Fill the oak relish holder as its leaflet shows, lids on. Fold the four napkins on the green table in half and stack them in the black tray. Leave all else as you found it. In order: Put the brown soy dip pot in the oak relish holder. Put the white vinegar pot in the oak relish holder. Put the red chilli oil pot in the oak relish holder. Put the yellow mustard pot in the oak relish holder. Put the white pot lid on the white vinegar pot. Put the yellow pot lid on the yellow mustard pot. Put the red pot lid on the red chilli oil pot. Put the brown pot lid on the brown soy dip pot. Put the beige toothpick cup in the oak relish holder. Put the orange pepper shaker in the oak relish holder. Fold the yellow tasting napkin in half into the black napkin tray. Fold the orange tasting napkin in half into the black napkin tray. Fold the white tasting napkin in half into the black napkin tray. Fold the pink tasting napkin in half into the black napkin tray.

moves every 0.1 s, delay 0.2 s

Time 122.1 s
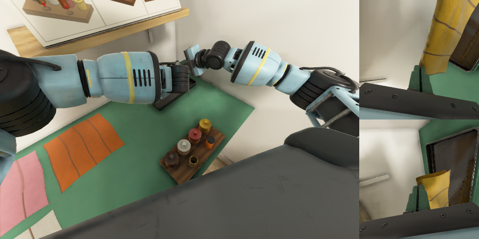C555 R501582388436550559538587468002e598557309 L464582351437550559537586466002e439529276 E481554

L498498497
hold
hold
hold
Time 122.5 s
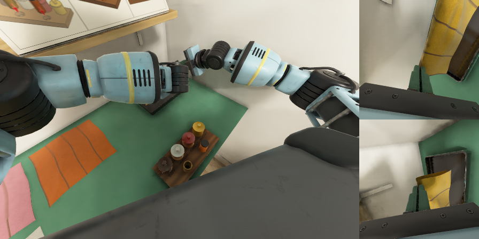C555 R501581388437550559539587469002e599557311 L465582351437550559537587466002e439530278 E481554

hold
hold
hold
hold
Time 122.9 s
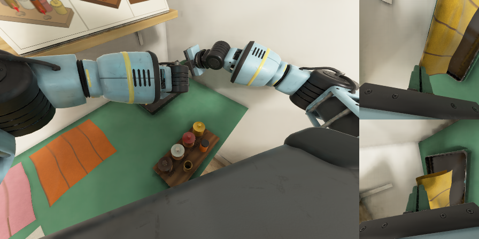C555 R501582388437550559539587468002e598557310 L465582351437550559537587466002e439529277 E481554

hold
hold
hold
hold
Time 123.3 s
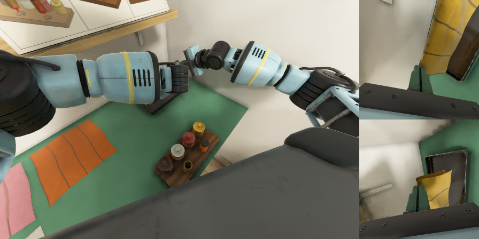C555 R501582388437550559539587468002e598557310 L465582351437550559537587466002e439529277 E481554

hold
R498500503 L498500502
R496500507501500500500 L495500505501499501500
R492500512501499501500 L491501509
R489501515501499501500 L489501512501499502500
